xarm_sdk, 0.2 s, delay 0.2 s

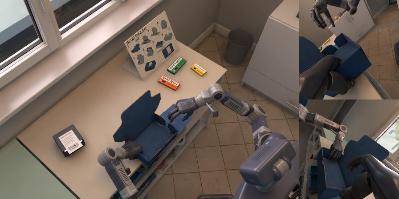R 511 -103 147, 20 36 -91, 47 78 42, 59, tips 15 10 124, 24 84 125, 6 84 125, -10 40 66, -21 39 60. L 560 141 16, -2 -18 -98, 12 98 -18, 4, tips 16 -39 123, 21 -59 125, 4 -58 125, -13 -56 121, -27 -65 109. Base. Camera 86 558 1458, 38 -41 -83, -72 -69 1
right.set_servo_cartesian([511.3, -103.1, 146.6, 155.4, -0.9, 149.2])
right.set_gripper_position(523)
right.move_thumb(15.4, 9.7, 124.4)
right.move_index(23.6, 83.7, 125.4)
right.move_middle(6.4, 83.7, 125.3)
right.move_ring(-10.2, 40.1, 66.0)
right.move_little(-21.2, 39.3, 59.5)
left.set_servo_cartesian([560.4, 141.0, 15.6, -169.4, 0.0, 172.9])
left.set_gripper_position(37)
left.move_thumb(16.2, -39.3, 123.2)
left.move_index(21.4, -59.1, 125.0)
left.move_middle(3.8, -57.7, 124.6)
left.move_ring(-12.6, -56.1, 120.7)
left.move_little(-27.2, -64.8, 108.9)
base.move(0.0, 0.0, 0.0)

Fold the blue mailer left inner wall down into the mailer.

right.set_servo_cartesian([537.2, -167.0, 138.0, 154.2, -0.5, 164.6])
right.set_gripper_position(524)
right.move_thumb(15.4, 9.6, 124.4)
right.move_index(23.6, 83.9, 125.4)
right.move_middle(6.4, 84.1, 125.4)
right.move_ring(-10.3, 40.2, 66.0)
right.move_little(-21.7, 39.0, 60.1)
left.set_servo_cartesian([554.9, 141.5, 14.0, -169.3, -0.2, 172.2])
left.set_gripper_position(0)
left.move_thumb(16.3, -53.8, 117.4)
left.move_index(20.3, -47.4, 120.6)
left.move_middle(4.0, -54.6, 123.3)
left.move_ring(-12.4, -54.7, 120.2)
left.move_little(-27.2, -64.9, 108.9)
